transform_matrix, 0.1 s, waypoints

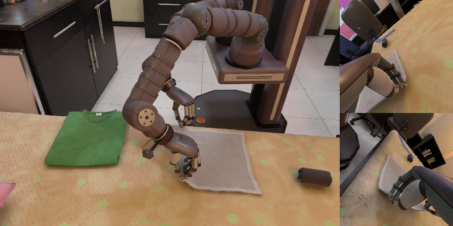R 361 448 68, 0 23 -97, -94 34 8, 0, tips 15 33 140, 21 49 142, 3 45 141, -13 43 136, -27 45 120. L 372 707 67, -7 0 -100, 100 -7 -7, 0, tips 15 -33 140, 22 -45 142, 4 -44 141, -12 -43 136, -28 -45 121. Camera 434 1229 690, -2 -80 -59, -100 3 0
right matrix: -0.344 -0.939 0.003 0.361 -0.913 0.335 0.231 0.448 -0.218 0.077 -0.973 0.068; gripper: 0.000; thumb: 0.015 0.033 0.140; index: 0.021 0.049 0.142; middle: 0.003 0.045 0.141; ring: -0.013 0.043 0.136; little: -0.027 0.045 0.120
left matrix: 0.068 0.995 -0.073 0.372 0.998 -0.067 0.004 0.707 -0.001 -0.073 -0.997 0.067; gripper: 0.000; thumb: 0.015 -0.033 0.140; index: 0.022 -0.045 0.142; middle: 0.004 -0.044 0.141; ring: -0.012 -0.043 0.136; little: -0.028 -0.045 0.121

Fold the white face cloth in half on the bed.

right matrix: -0.354 -0.935 0.006 0.347 -0.910 0.346 0.229 0.450 -0.216 0.075 -0.973 0.079; thumb: 0.016 0.049 0.136; index: 0.020 0.038 0.137; middle: 0.004 0.041 0.139
left matrix: 0.067 0.995 -0.073 0.359 0.998 -0.067 0.004 0.708 -0.001 -0.073 -0.997 0.079; thumb: 0.016 -0.048 0.135; index: 0.020 -0.036 0.138; middle: 0.005 -0.040 0.139; little: -0.028 -0.046 0.121
